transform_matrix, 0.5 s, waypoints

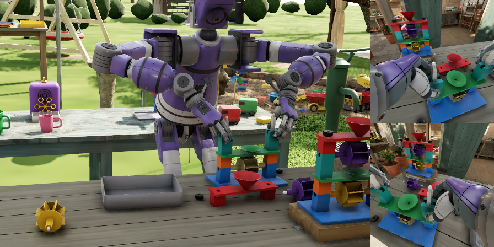R 525 -95 173, -2 50 -86, 100 5 0, 41, tips 15 19 124, 24 75 125, 7 75 125, -10 40 66. L 518 96 172, 2 -50 -86, -100 -4 0, 41, tips 15 -19 124, 24 -75 125, 7 -75 125, -10 -40 66. Base. Camera 2098 -792 665, -91 32 -25, 32 95 4
right matrix: -0.042 0.999 -0.022 0.525 0.864 0.047 0.502 -0.095 0.503 0.002 -0.865 0.173; gripper: 0.041; thumb: 0.015 0.019 0.124; index: 0.024 0.075 0.125; middle: 0.007 0.075 0.125; ring: -0.010 0.040 0.066
left matrix: 0.032 -0.999 0.018 0.518 -0.864 -0.037 -0.502 0.096 0.502 0.001 -0.865 0.172; gripper: 0.041; thumb: 0.015 -0.019 0.124; index: 0.024 -0.075 0.125; middle: 0.007 -0.075 0.125; ring: -0.010 -0.040 0.066
base: 0.000 0.000 0.000

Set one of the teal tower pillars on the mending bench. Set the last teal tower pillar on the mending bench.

right matrix: -0.042 0.999 -0.021 0.525 0.864 0.047 0.502 -0.092 0.502 0.003 -0.865 0.168; gripper: 0.023; thumb: 0.015 0.027 0.125; index: 0.024 0.065 0.125; middle: 0.007 0.064 0.125; ring: -0.009 0.040 0.065
left matrix: 0.029 -0.999 0.017 0.518 -0.864 -0.033 -0.502 0.094 0.502 0.000 -0.865 0.168; gripper: 0.023; thumb: 0.015 -0.027 0.124; index: 0.024 -0.064 0.125; middle: 0.007 -0.064 0.125; ring: -0.010 -0.040 0.067
